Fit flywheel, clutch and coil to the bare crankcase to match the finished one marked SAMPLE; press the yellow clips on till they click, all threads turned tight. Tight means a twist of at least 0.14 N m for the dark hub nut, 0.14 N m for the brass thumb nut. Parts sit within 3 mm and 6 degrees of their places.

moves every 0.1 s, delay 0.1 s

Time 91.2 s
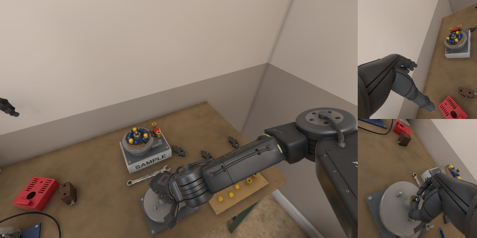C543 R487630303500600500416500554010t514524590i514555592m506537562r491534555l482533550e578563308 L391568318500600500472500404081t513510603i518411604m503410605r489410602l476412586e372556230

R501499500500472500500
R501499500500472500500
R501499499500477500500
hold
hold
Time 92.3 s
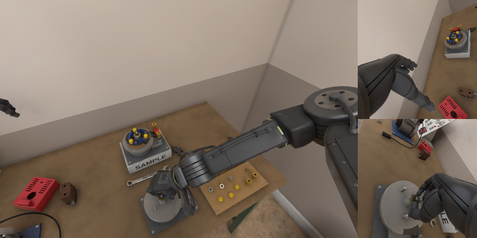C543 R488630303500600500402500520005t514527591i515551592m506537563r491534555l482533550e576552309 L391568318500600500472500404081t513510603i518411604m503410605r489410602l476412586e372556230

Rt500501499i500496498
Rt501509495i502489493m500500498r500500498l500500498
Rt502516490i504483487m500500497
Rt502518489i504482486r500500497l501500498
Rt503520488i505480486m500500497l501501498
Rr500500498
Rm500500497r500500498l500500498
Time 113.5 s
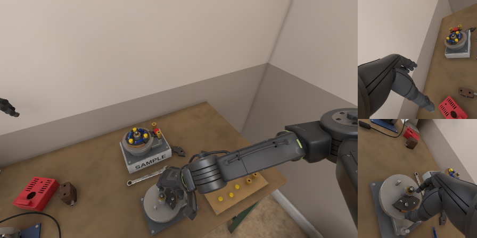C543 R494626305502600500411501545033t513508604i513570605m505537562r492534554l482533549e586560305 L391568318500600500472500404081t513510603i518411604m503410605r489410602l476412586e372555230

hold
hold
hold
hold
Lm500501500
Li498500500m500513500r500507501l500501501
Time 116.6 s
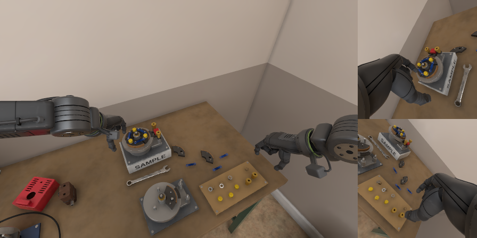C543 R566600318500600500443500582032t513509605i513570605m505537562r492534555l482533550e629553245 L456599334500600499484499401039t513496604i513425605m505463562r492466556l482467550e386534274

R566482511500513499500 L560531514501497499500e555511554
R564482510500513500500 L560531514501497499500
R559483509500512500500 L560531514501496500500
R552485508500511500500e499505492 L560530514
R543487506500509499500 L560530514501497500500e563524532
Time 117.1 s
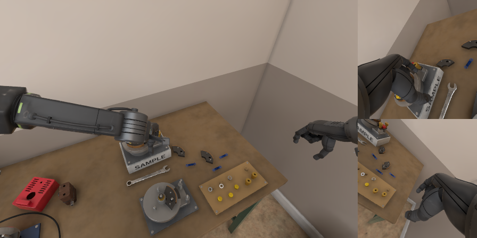C543 R593593323499600500458500591032t513509605i513570605m505537562r492534555l482533550e630556233 L481613341499600499489499401039t513496604i513425605m505463562r492466556l482467550e409538296

R534490505500507499500 L560530514501497499500e563525526
R523492503500505499500 L560530514501496499500e565528521
R512495501 L560530514501496499500e564529515
Re500500502 L558530514501496499500e564531509
L556529513e562532504
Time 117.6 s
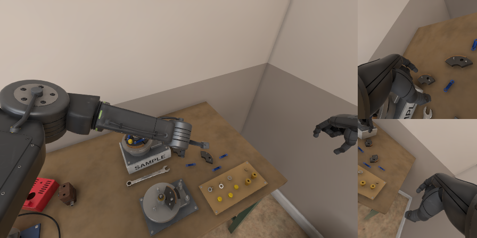C543 R604590325500600500466500594032t513509605i513570605m505537562r492534555l482533550e629557231 L509627348499600499494499400039t513496604i513425605m505463562r492466556l482467550e440551308

L552526512501497500500e557535499
L546522511e546539494
L537519509502498499500e537540492
L527517507502498499500e529536491
L517514504e519528492
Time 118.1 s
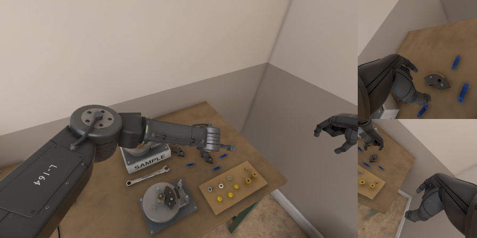C543 R604590325500600500466500594032t513509605i513570605m505537562r492534555l482533550e629557231 L527636352500600499497499400039t513496604i513425605m505463562r492466556l482467550e456563307

hold
L502503501
hold
L499499499500500500500
L499499499
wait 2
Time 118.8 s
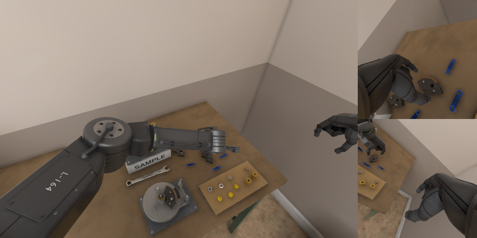C543 R604589325500600500466500594032t513509605i513570605m505537562r492534555l482533550e629557231 L530639353500600500498500400039t513496604i513425605m505463562r492466556l482467550e461569305

hold
R498499499 L498499499
L497499499
hold
R498499499
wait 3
L498505499
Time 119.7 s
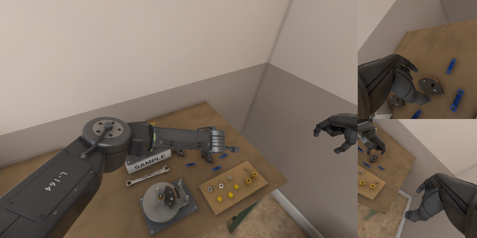C543 R604589325500600500466500594032t513509605i513570605m505537562r492534555l482533550e629557232 L529639353500600500498500400039t513496604i513425605m505463562r492466556l482467550e461569306

L498511499e501513496
L498517499e501521494
L498520499500501500500e501525492
L498518500e502523492
L498514499e501519493
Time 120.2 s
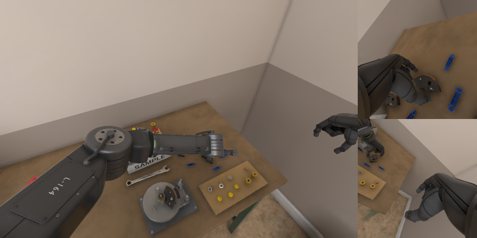C543 R604589325500600500466500594032t513509605i513570605m505537562r492534555l482533550e629557232 L529645353500600499497499400039t513496604i513425605m505463562r492466556l482467550e461577303

L499508499e502511496
hold
hold
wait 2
Lt500493500i500506500
hold
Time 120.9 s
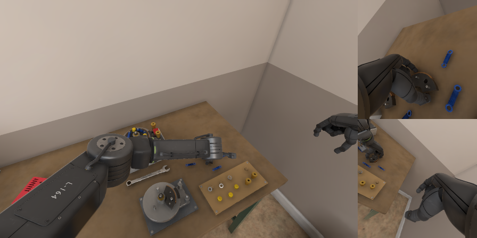C543 R604589325500600500466500594032t513509605i513570605m505537562r492534555l482533550e629557232 L529647353500600500497500400039t513496604i513425605m505463562r492466556l482467550e461579303

hold
Lt500501500i500505500
Lt500498500i500503500
Lt500493500i500507500m500500499r500500499l500500499
Lt501487499i501510499m500500497r500500497l501500498
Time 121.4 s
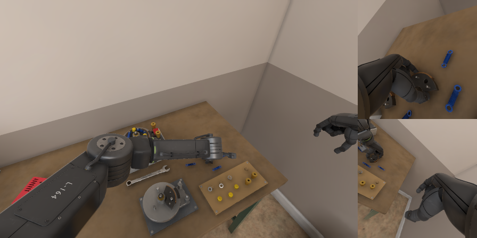C543 R604589325500600500466500594032t513509605i513570605m505537562r492534555l482533550e629557232 L529647353500600500497500400032t513492604i513431605m505463562r492466556l482467550e461579303

Lt501487499i501511499
Lt501486499i501512499m500500497l501500498
Li501513499m500500497r500500498l500500498
Lr500500498
Lm500500497r500500498l500500498
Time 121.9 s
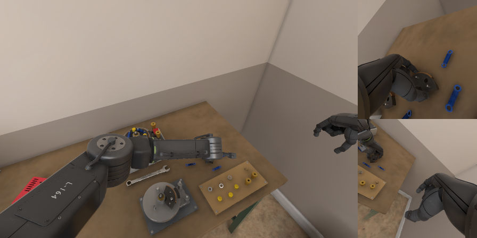C543 R604589325500600500466500594032t513509605i513570605m505537562r492534555l482533550e629557232 L529647353500600500497500400029t513489605i513432606m505463558r492467552l482467547e461579303

hold
Li500513498m500500498r500500498l500499498
L499499499m500500498r500500498
L499494498
L497488497500501500500m500499498r500499498l500499498e494500501
L494480492500509500500e480499503
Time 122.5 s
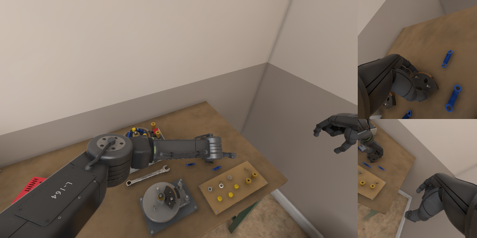C543 R604589325500600500466500594032t513509605i513570605m505537562r492534555l482533550e629557232 L529647353500600500497500400029t513490605i512433605m505463554r492467549l482466545e461579303

L489476487500519500500e465494506
L483474478500530499500e451487508
L477475471500538499500t500487498r499499500e443482507
L473476466500543500500e439478503
L472478464500545500500e443476500
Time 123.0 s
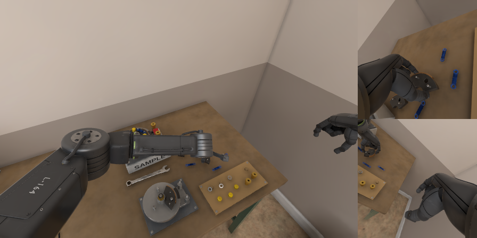C543 R604589325500600500466500594032t513509605i513570605m505537562r492534555l482533550e629557231 L524638347500600500469500405030t513490605i512433605m505462553r492466547l482465543e445576305

L471479463499545500500e447473497
L472480463499545500500t499487498i502512498r500499499e454468496
L472479463499545499500e458465494
L472479463499545499500e464463493
L471479463499545499500
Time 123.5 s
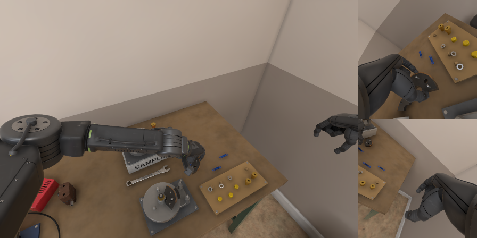C543 R604589325500600500466500594032t513509605i513570605m505537562r492534555l482533550e629557231 L512629331499600501414500449029t512489604i513433605m505462553r491464547l482465543e420562303

L471480463499545500500
L471481462499545500500
L472483462499545500500
L471485461498545499500
L471488461498545499500
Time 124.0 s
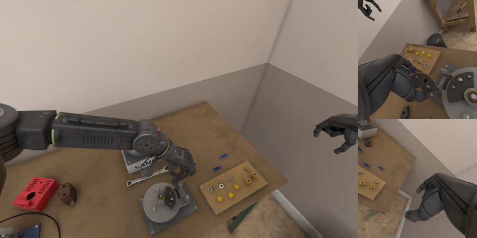C543 R604590325500600500466500594032t513509605i513570605m505537562r492534555l482533550e629557231 L502623317499600502400499504029t511489604i513433605m505462553r491464547l482465543e411555299

L470493460498545500500
L471497461499545500500t502487499e493507495
L473504465499543500500e498507498
L478510471499538500500e503508501
L485515481499526500500e505509502
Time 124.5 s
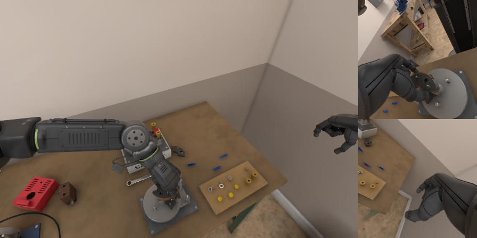C543 R604589325500600500466500594032t513509605i513570605m505537562r492534555l482533550e630557232 L490620301500600501423500563029t512489604i513433605m505462553r491464547l482465543e405559296

L492518489499514501500
L497513495
hold
L499502499
hold
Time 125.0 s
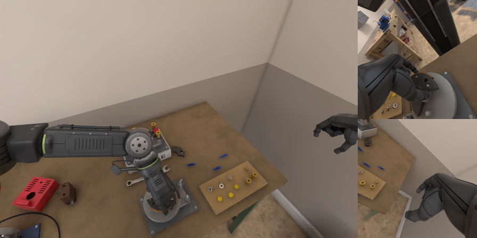C543 R604589325500600500466500594032t513509605i513570605m505537562r492534555l482533550e629557232 L486626297500600500439500579029t513489605i513433605m505462553r491464547l482465543e407562296

hold
hold
L499499499500501501500
L499499498499502502500
L498500498499503504500
L498500498499503505500
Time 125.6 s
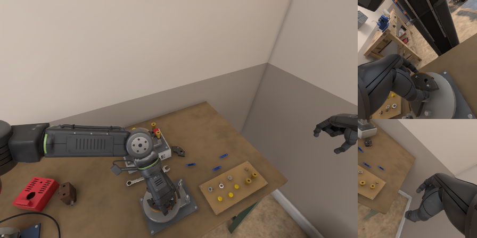C543 R604589325500600500466500594032t513509605i513570605m505537562r492534555l482533550e630557232 L486626297498600499440500580029t513489605i513433605m505462553r491464547l482465543e408562297

L498501499499503504500
L499503499
L499505499
L499506498
L499506499
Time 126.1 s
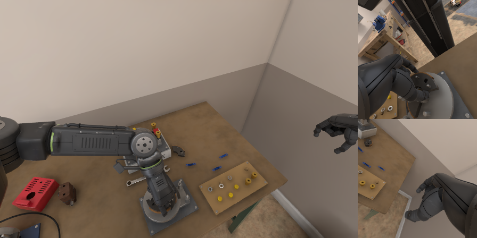C543 R604589325500600500466500594032t513509605i513570605m505537562r492534555l482533550e629557232 L486628296494600498443498582029t513489605i513433605m505462553r491464547l482465543e410562298

L499507499
L499507499
L499507499
L499506499
L499505499
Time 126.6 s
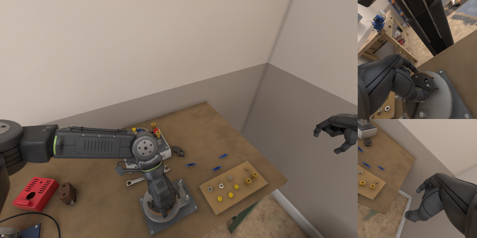C543 R604589325500600500466500594032t513509605i513570605m505537562r492534555l482533550e629557232 L486631296494600498443498582029t513489605i513432605m505462553r491464547l482465543e410564298

L499504499
L500503499
L500502499
L499502499
L499501499
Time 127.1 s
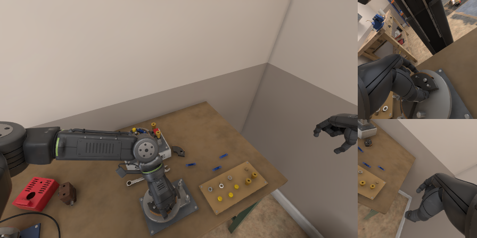C543 R604589325500600500466500594032t513509605i513570605m505537562r492534555l482533550e629557232 L486633296494600498443498582029t513489605i513432605m505462553r491464547l482465543e411565298

hold
hold
hold
Lt500494500i500506500
Lt500501500i500501500
Li500499500
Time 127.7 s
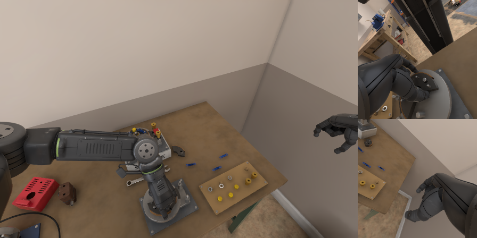C543 R604589325500600500466500594032t513509605i513570605m505537562r492534555l482533550e629557232 L486633296494600498443498582030t513490605i513432605m505462553r491464547l482465543e411565298

Lt500501500i500498500
Lt500502500i500498500
Li500498500
hold
L499500499m500501504r500502502l500500501
L499497499m500502506r500501505l500502505
L499493499m500501506r500501504l500501503
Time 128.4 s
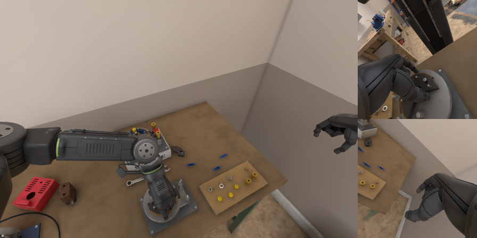C543 R604589325500600500466500594032t513509605i513570605m505537562r492534555l482533550e629557232 L486633296494600498443498582034t512493605i513429605m505463555r491465548l482465543e411565298

L499485499m500500505l501502503
L499478499m500500504r500500502l501501503e498487501
L499473499e498485501
L499472499m500500501r500500502e498483501
L499477499r500500502l500500501
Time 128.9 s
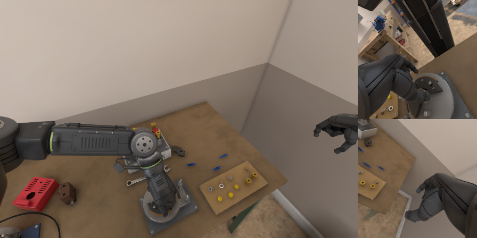C543 R604589325500600500466500594032t513509605i513570605m505537562r492534555l482533550e629557232 L486626296494600499443498582034t512493605i513429605m505464562r491466553l482468549e410562298

Ll500500501
L499494499r500500502
hold
hold
hold
R492498501t500495500i500505500 L491496501500495500500
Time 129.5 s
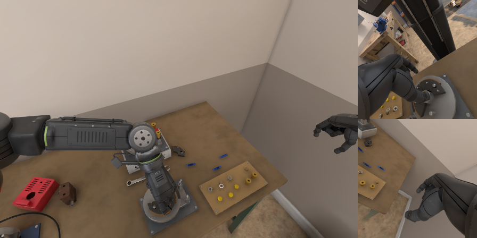C543 R604589325500600500466500594032t513509605i513570605m505537562r492534555l482533550e629557232 L486621296494600498443498582034t512493605i513429605m505464562r491466555l482468550e409558298

R484498504 L482492503500489500500
R473503508500501500500t500496500 L470488505500481500500
R465509511 L461486507500475499500
R456517513500502500500 L452484509501468499500
R450521515501502500500 L445482511501464499500e446488444
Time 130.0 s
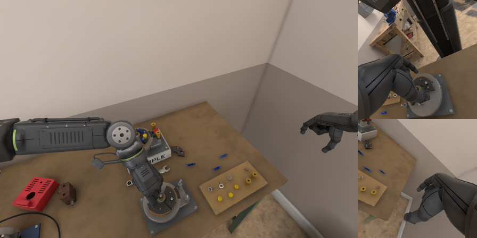C543 R596591328500600500467500595039t512504605i512575605m505537562r492534555l482533550e630555236 L476617298495600497426498567034t512493605i513429605m505464562r491466555l482468550e399557291

R445525517501503500500 L440481512501460499500e448487437
R443526518 L437480513500458499500
R441527518500503500500 L435479513500457500500
R441527518e484490558 L435479513500457500500
R441528519501503500500e479492561 L435479513501457500500
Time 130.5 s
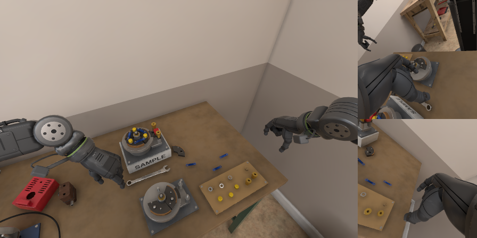C543 R573602336501600499471501596039t512504605i512575605m505537562r492534555l482533550e628551253 L451609304498600496401499514034t512493605i513429605m505464562r491466555l482468550e378552264

R441527519501503501500e475494560 L435479513501457500500
R441528519501503501500e467499562 L435479513502457501500
R441527519 L436479513501457501500
R442527519501503500500 L436479513501457501500
R442527519 L436479514501457501500
